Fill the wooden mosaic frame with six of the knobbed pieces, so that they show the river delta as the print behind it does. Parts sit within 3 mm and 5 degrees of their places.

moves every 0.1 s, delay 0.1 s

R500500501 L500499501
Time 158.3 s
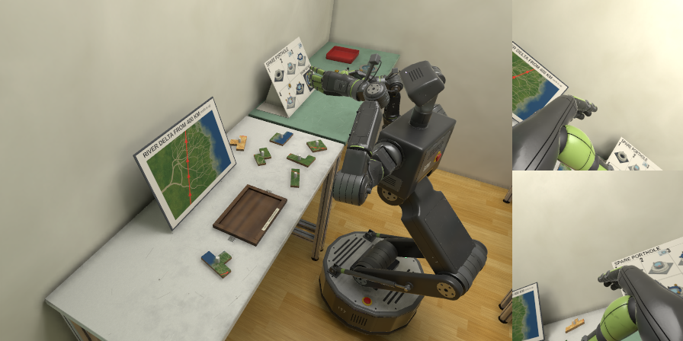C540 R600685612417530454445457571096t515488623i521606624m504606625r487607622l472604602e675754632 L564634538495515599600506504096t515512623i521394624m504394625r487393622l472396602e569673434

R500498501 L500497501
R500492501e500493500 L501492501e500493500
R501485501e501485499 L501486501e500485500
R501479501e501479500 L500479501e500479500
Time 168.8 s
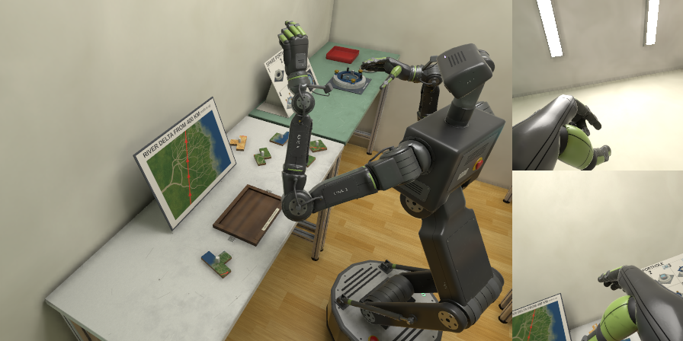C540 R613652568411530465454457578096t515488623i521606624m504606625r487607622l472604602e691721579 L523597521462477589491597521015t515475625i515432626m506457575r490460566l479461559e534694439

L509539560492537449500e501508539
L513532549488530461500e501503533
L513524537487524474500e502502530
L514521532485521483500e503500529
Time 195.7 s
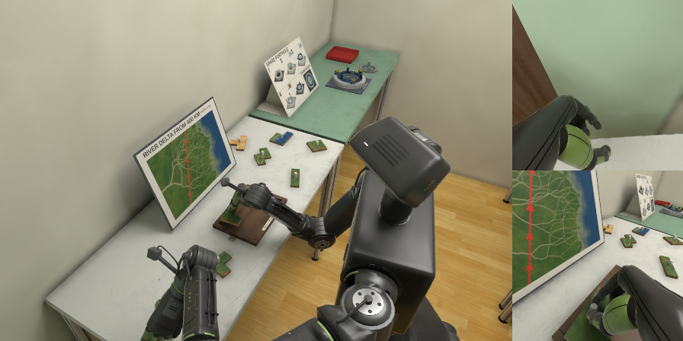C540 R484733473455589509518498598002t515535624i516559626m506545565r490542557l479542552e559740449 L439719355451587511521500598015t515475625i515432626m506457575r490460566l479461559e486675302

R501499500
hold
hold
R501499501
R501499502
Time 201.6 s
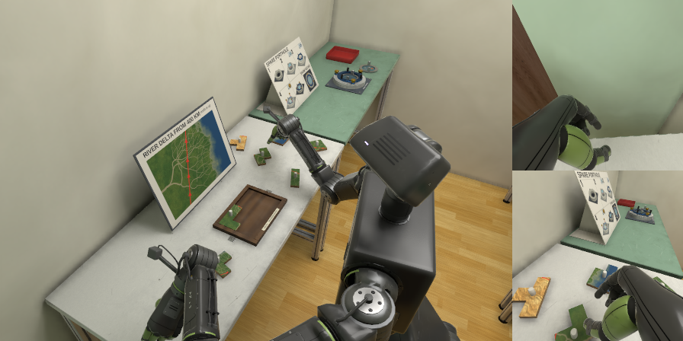C540 R523728572457588522546500589021t515522624i515572626m506543574r490540566l478539559e576726492 L439719355451587511521500598015t515475625i515432626m506457575r490460566l479461559e486675302

R520506546501503500500
R519509544501503500500
R515513536
R511517526501502500500
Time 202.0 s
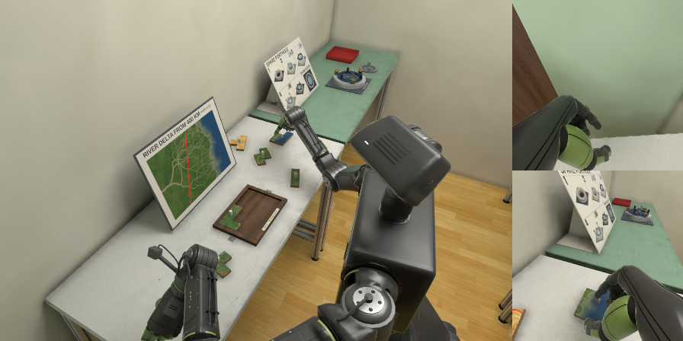C540 R531731592457587524549501587021t515522624i515572626m506543574r490540566l478539559e578719500 L439719355451587511521500598015t515475625i515432626m506457575r490460566l479461559e486675302

R506519515
R502517505
R500511500
R500505498500500500500
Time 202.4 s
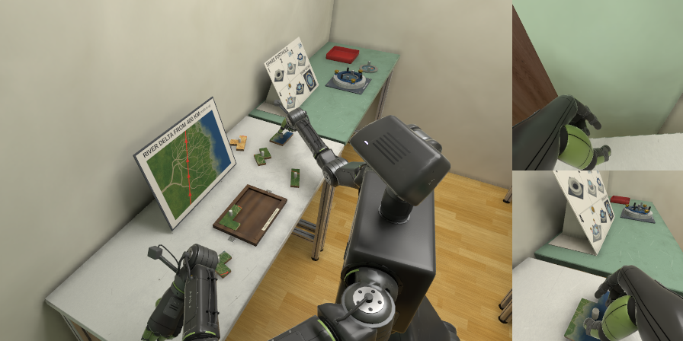C540 R534738600457587525551500586021t515522624i515572626m506543574r490540566l478539559e578716502 L439719355451587511521500598015t515475625i515432626m506457575r490460566l479461559e486675302

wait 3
R501498499
hold
R501497497
hold
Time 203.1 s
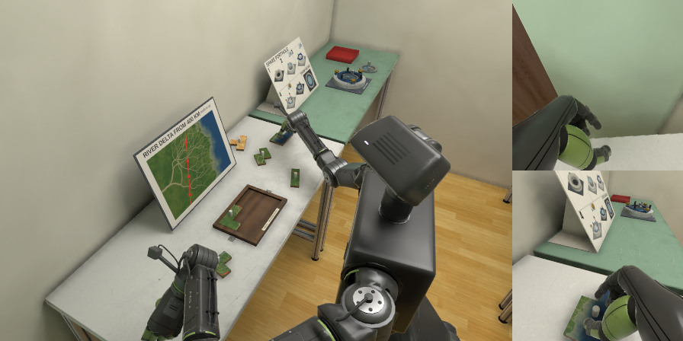C540 R534740600457587525551500586021t515522624i515572626m506543574r490540566l478539559e578717501 L439719355451587511521500598015t515475625i516432626m506457575r490460566l479461559e486675302

hold
hold
R502503499t500505500i500493500
R503507499
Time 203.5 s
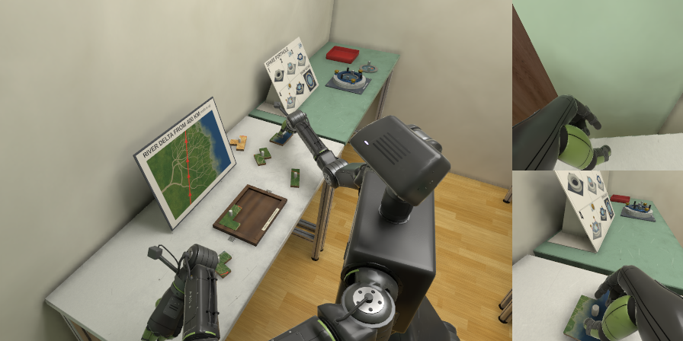C540 R534740600457587525551500586021t515522624i515572626m506543574r490540566l478539559e578717501 L439719355451587511521500598015t515475625i515432626m506457575r490460566l479461559e486675302

R503506499t500505500i500493500
Rt500505500i500493500
Rt500504500i500493500
Rt500504500i501492500
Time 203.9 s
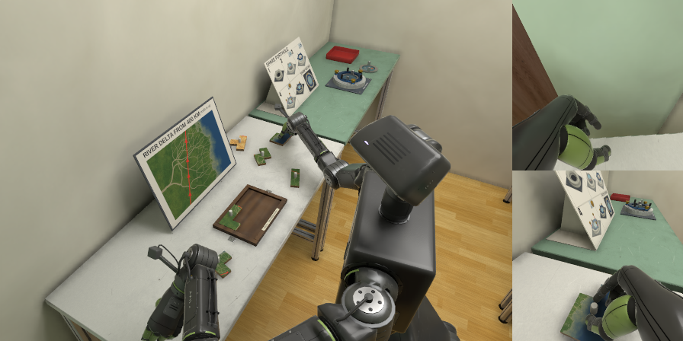C540 R535743600457587525551500586010t515528624i515563626m506543574r490540566l478539559e579718500 L439719355451587511521500598015t515475625i515432626m506457575r490460566l479461559e486675302

Rt500504500i501492500
Rt500505500i501492499
Rt500505500
Rt500504499i501494498
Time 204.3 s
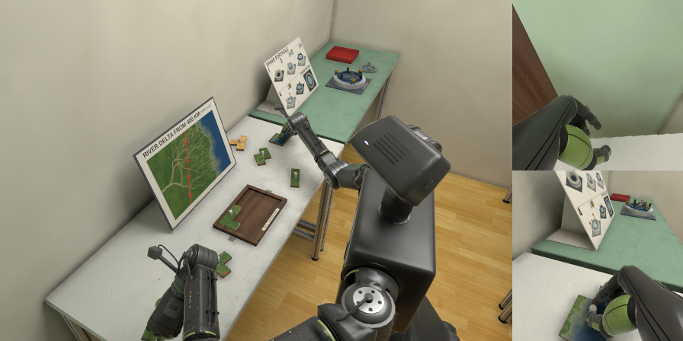C540 R535742600457587525551500586003t515531625i516556627m506543574r490540566l478539559e579718501 L439719355451587511521500598015t515475625i516432626m506457575r490460566l479461559e486675302

Rt501508497i502490497m500500497r500500497l501501498
hold
Rt501510497i502489497m500500497l501500497
Rt501509498i501490497m500500497r500500497l500500498
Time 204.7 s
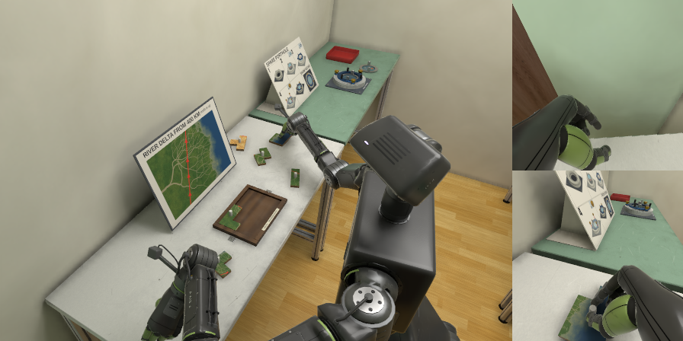C540 R535743600457587525551500586003t515532624i517555626m506543572r490540564l479540558e579718501 L439719355451587511521500598015t515475625i515432626m506457575r490460566l479461559e486675302

R501496499
R501488499m500500497r500500497l500500498
R501478498
R500470492500497500500m500500497r500500497l500501498
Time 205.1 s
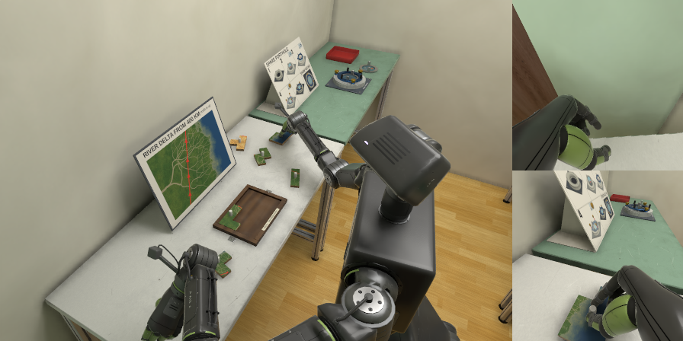C540 R535740600457587525551500586003t515531625i516555626m506543569r490540561l479539555e579717501 L439719355451587511521500598015t515475625i516432626m506457575r490460566l479461559e486675302

R498466484500493500500
R497469472500488500500
R495477463500484501500m500501498r499501499l500501498
R494486458500481501500e519516491
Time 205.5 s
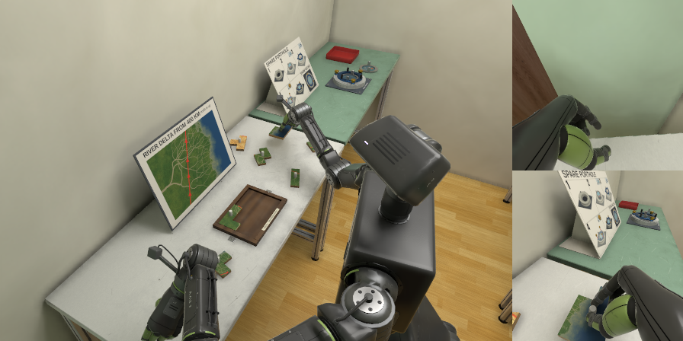C540 R534727591454587519539500592003t515531625i516555626m506543566r490540558l478540554e581718501 L439719355451587511521500598015t515475625i515432626m506457575r490460566l479461559e486675302

R493492458500481500500
R493495458500481500500r500502499
R493495458500481500500
R493496458499480500500
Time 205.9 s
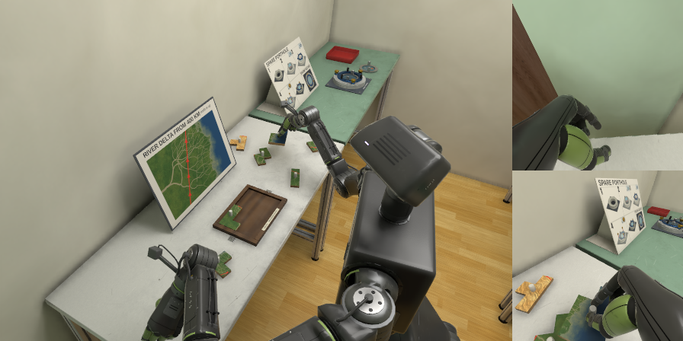C540 R530724574450587507513500599003t515531625i516555626m506544565r490542557l478541552e588725496 L439719355451587511521500598015t515475625i515432626m506457575r490460566l479461559e486675302

R492497458499480500500
R492498458499481500500
R493498458500481500500
R493498458500481501500
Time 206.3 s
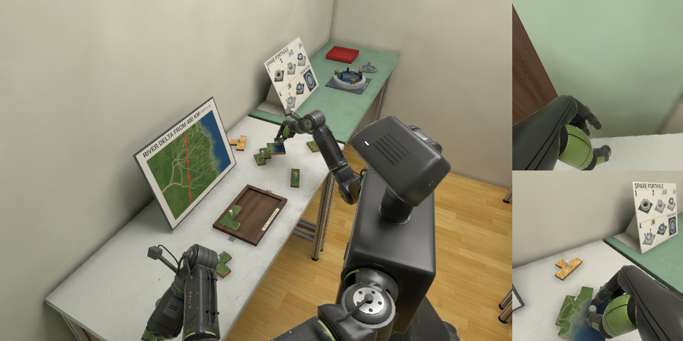C540 R527723556451587492485501599003t515531625i516555626m506544565r490543557l478541552e593729492 L439719355451587511521500598015t515475625i515432626m506457575r490460566l479461559e486675302

R492499458499481501500
R492500458499481500500
R492500458500481500500
R492501459500481500500
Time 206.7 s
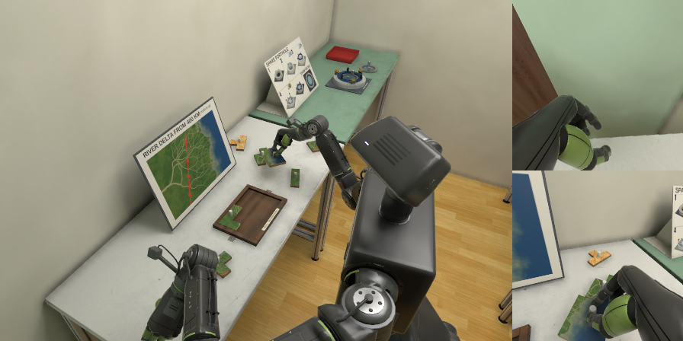C540 R523723538455586478458501591003t515531625i516555626m506544565r490543557l478541552e596732488 L439719355451587511521500598015t515475625i515432626m506457575r490460566l479461559e486675302

R491502458499480500500
R492502459499481500500
R492501459500481500500
R492502458500481500500
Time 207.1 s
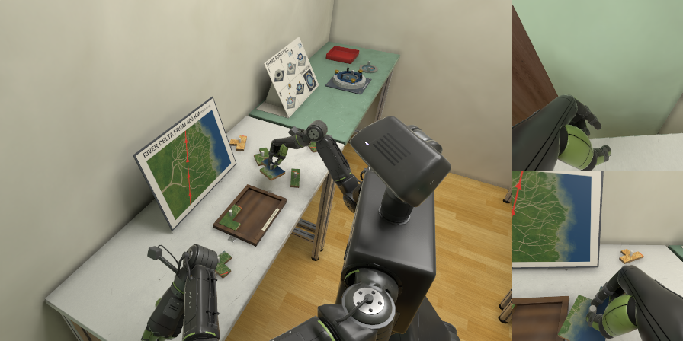C540 R519724519463586466434501576003t515531625i516555626m506544565r490543557l478541552e597734485 L439719355451587511521500598015t515475625i515432626m506457575r490460566l479461559e486675302

R492504459499482500500
R492506461499483500500
R493508465500484500500
R494512471500488500500
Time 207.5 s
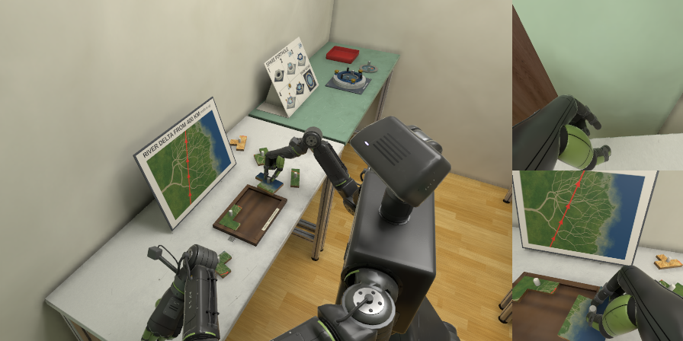C540 R516727502473586457417502556003t515531625i516555626m506544565r490543557l478541552e597736483 L439719355451587511521500598015t515475625i515432626m506457575r490460566l479461559e486675302

R496515477500493500500
R498515487
R500513495
R501507499
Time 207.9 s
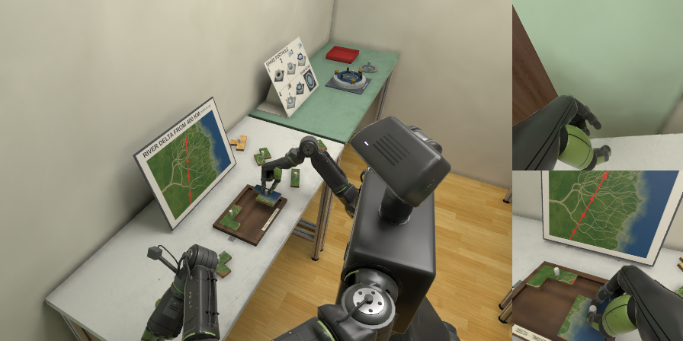C540 R514733494477586455412502548003t515531625i516555626m506544565r490543557l478541552e598738479 L439719355451587511521500598015t515475625i516432626m506457575r490460566l479461559e486675302

R501502500
hold
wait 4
R500499500
hold
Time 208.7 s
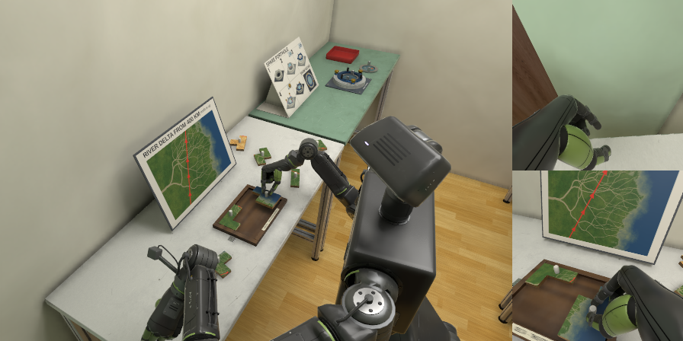C540 R514735494477586454412502548003t515531625i516555626m506544565r490543557l478541552e599739477 L439719355451587511521500598015t515475625i515432626m506457575r490460566l479461559e486675302

hold
hold
R501503500500498500500t502510497i501491497
R501507500500497500500
R501508500
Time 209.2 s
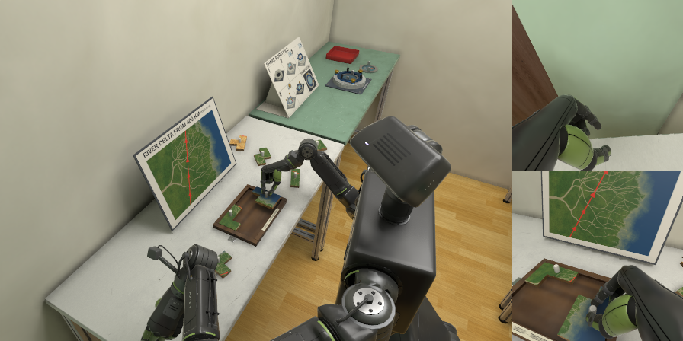C540 R514736494478586454411502546003t515532625i516555626m506544565r490543557l478541552e599739477 L439719355451587511521500598015t515475625i516432626m506457575r490460566l479461559e486675302

R501507500
R501506500
R501505499
R503504500
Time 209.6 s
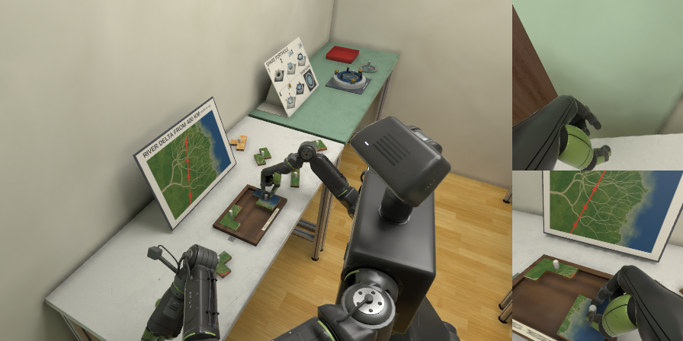C540 R514739494479586454411502545003t516532624i516555626m506544565r490543557l478541552e600740476 L439719355451587511521500598015t515475625i516432626m506457575r490460566l479461559e486675302

R505502500
R504501500
R502501500
hold
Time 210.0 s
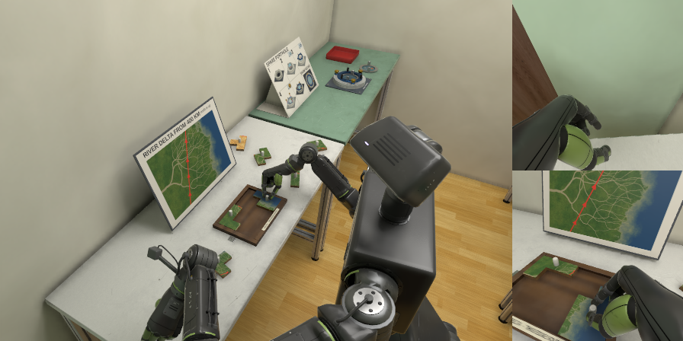C540 R515740495478586454411502545003t515532624i516555626m506544565r490543557l478541552e602740475 L439719355451587511521500598015t515475625i516432626m506457575r490460566l479461559e486675302

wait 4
R501500500
hold
hold
Rt500507498i501493498
R501501500t500502499i500498499
Rt500499500i500501500
Rt500497500i500503500
Rt500495500i499505500
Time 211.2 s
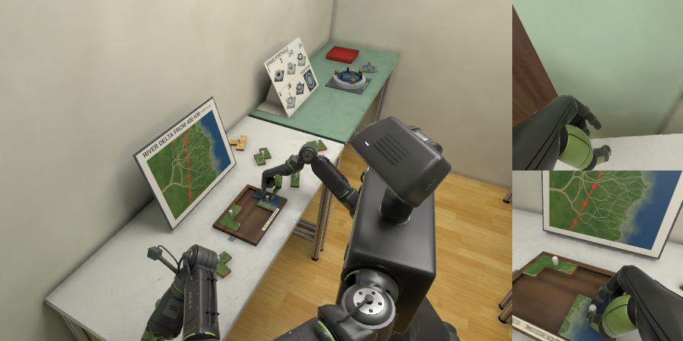C540 R515741495479586454411502545004t516531624i516556626m506544565r490543557l478541552e602740475 L439719355451587511521500598015t515475625i516432626m506457575r490460566l479461559e486675302

Rt500485500i499519499m500499503r500500503l500500502
R501497499t500490500i499516499m500498504r500498506l500499503
R501488499t500496500i500510499m500498505r500499504
R502479500500501500500t500502500m500498504r500500503l501497504e492497507
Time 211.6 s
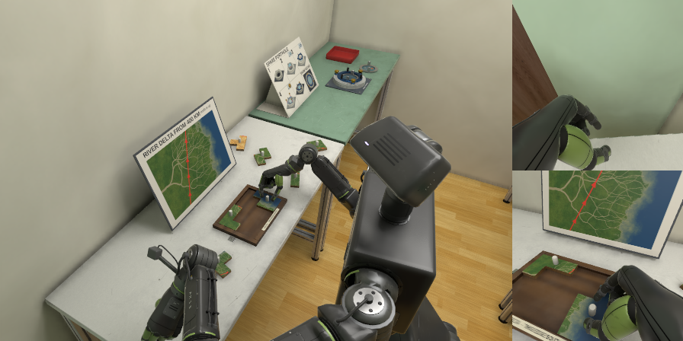C540 R516741495479586454411502545022t515520624i515570626m506543567r490542560l478541553e602740475 L439719355451587511521500598015t515475625i515432626m506457575r490460566l479461559e486675302

R505474504500506500500i500499500m500501505r500500502l501498503
R509473507500511500500l501499503
R512479510501515500500m500502503r500500502
R513486511501518500500r500500502l500500502
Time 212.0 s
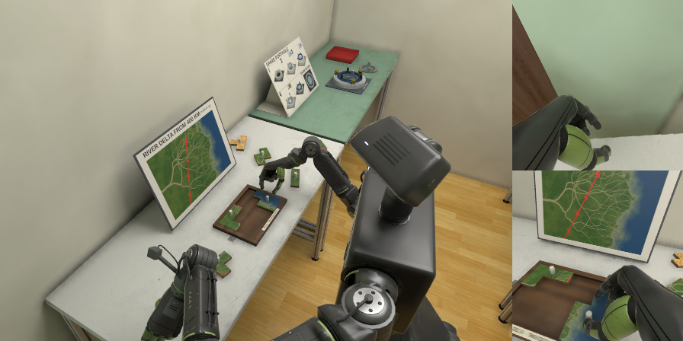C540 R517732496475586456415502553021t516522624i515572625m506543573r490541563l479538557e600739478 L439719355451587511521500598015t515475625i515432626m506457575r490460566l479461559e486675302

R514492512500519500500
R513495512500519500500r500499501l500500501
R513496512500519500500r500499501
R513496511501519499500
